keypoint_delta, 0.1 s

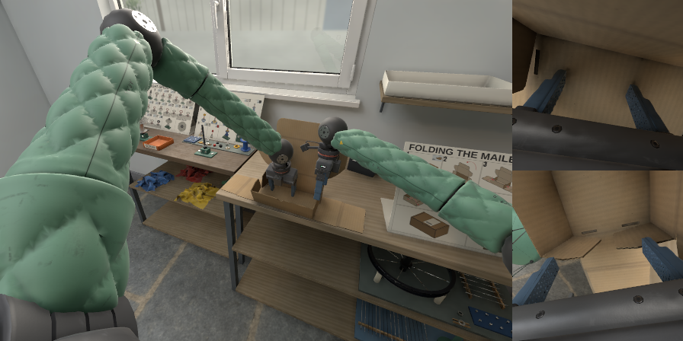R 228 469 644, -5 99 -11, 44 12 89, 110. L 108 550 743, 12 97 23, 89 0 -45, 79. Base. Camera 1326, 0 52 85, 100 0 0

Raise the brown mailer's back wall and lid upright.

R496510494510509520504493503 L500512500501499502500499501 B500500500
